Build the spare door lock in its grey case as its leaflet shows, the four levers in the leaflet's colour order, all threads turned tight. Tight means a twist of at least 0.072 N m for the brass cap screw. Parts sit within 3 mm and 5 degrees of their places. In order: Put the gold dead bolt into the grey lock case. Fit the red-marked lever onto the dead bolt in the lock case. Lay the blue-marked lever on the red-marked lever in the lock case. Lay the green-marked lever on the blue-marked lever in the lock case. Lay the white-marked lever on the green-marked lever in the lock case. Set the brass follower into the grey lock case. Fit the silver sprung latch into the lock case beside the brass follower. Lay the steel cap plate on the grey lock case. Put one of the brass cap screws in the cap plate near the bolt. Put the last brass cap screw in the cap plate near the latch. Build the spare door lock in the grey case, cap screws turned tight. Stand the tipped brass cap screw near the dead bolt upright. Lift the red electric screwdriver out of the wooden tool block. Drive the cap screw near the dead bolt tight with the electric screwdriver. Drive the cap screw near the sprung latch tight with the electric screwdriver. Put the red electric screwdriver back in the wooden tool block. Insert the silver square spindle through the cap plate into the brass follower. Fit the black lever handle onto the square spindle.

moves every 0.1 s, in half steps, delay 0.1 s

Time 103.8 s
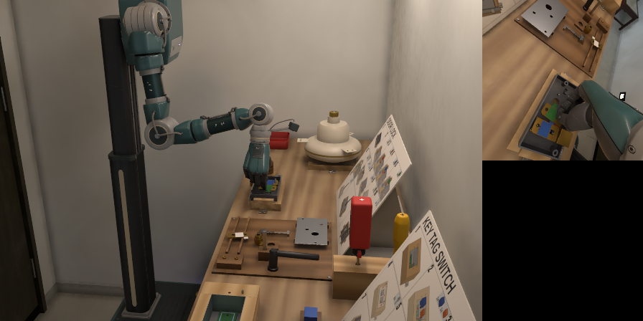C520 R515658639507594534479535409000t515542624i517552625m506544566r490540559l479540554e436621659

Rm500500497r500501498l500501498
R498498504m500501498r500501498
R498494504l500501499e500498488
R499490503m500501499r499501499e500496479
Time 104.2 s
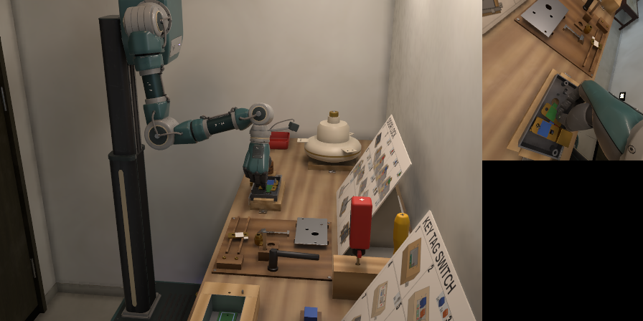C520 R515658639506594534479535409000t515542624i517552625m506544563r490541557l478541551e436621659

R501486502r499502499e502496476
R499486503e503496482
hold
hold
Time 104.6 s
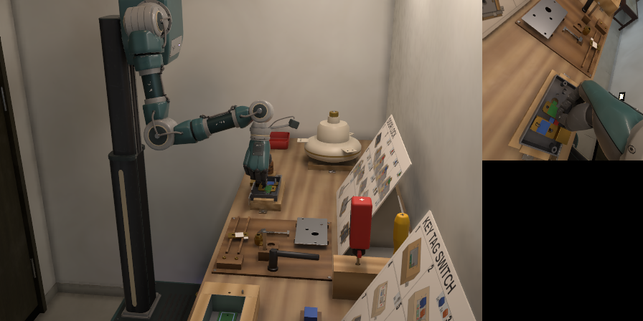C520 R515656639506594534479535409000t515542624i517552625m507545563r490543556l478542551e436620655

hold
R499498503500506500500e504498495
R500498504500510500500t501503498i501497498m500500502r500499502l500499501e505498493
R502496508496512500500t500494500i499506500m500499506r500499503l500499503e508498491
R502496508492510502500t500487501i499513501m500497508r500498508l501497506e509498492
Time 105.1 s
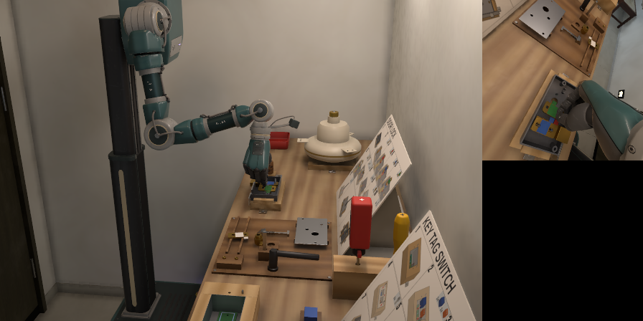C520 R516656639508594534476535409000t515542624i517552625m507545563r490543556l478542551e436620654

R501496506492508502500i498512501m500499508r500499505l501498507e509498495
Rt500491501
Rm500501503r500500502
Rm500500502r500500502
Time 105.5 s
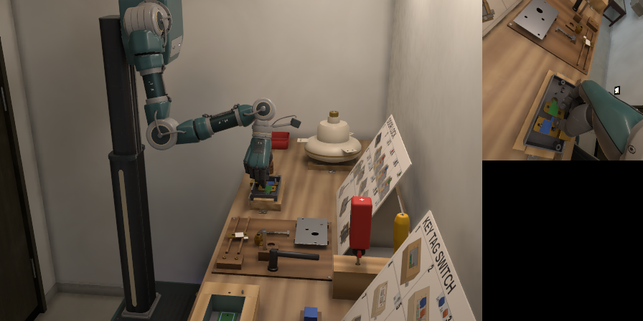C520 R516655640508595530471531409009t515530624i515564626m507544572r490541563l479539558e437619654

Rl500500501
Rr500500502
hold
R502498503496494500500t500502500i500499500r500499501
R506498503489486502500r500499501
R509498504485478502500
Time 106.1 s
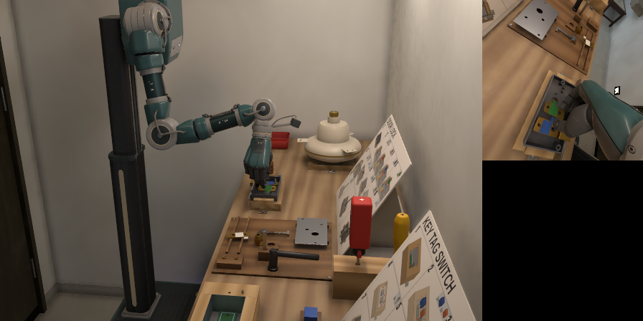C520 R516655640508595529472530409011t515528625i515565626m507543574r490541566l478539560e438619653

R512498505482476501500
R510500506477482504500
R510502506470490504500
R510502506465496504500
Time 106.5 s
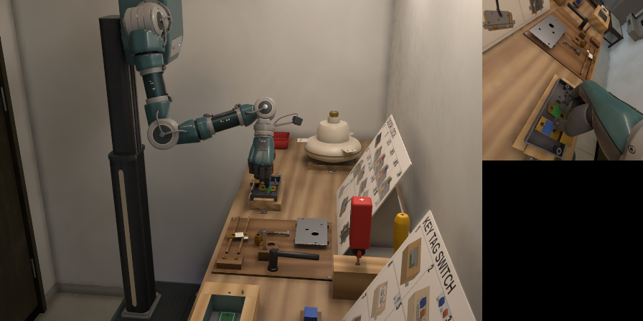C520 R518655640502598517485517403009t515530624i515564626m507543574r490540566l478539560e439619651

R508502507464498505500
R503506505468500505500
R500508504474500503500
R498506501482500501500
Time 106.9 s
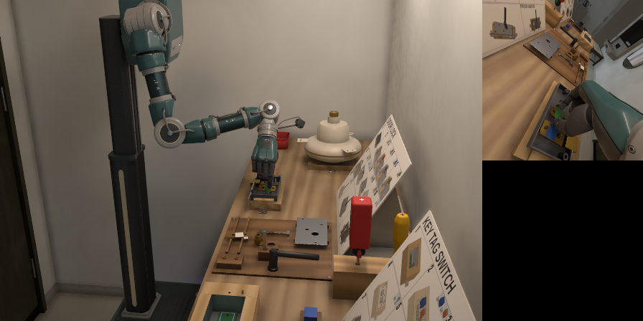C520 R520656640498600493487493401009t515530624i515564626m507543574r490540566l478539560e442618652

R497506499488500500500
R496506498
R496506498
R497504495
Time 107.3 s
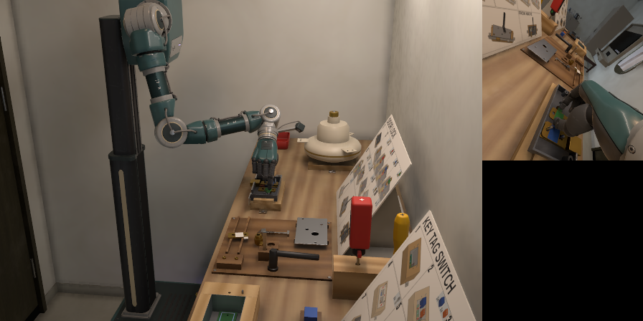C520 R520658639498599484487484402009t515530625i515564626m507543574r490540566l478539560e443618652

R496502493
R493500492
R490500494t500499500
R489500497e493498488
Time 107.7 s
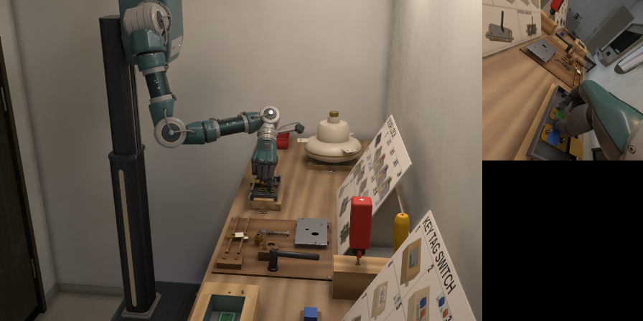C520 R519658637498599484487484402009t515530624i515564626m507543574r490540566l478539560e442618652

R486500499
R485500502
R482500506e486504508
R486500504t499499500e488504511
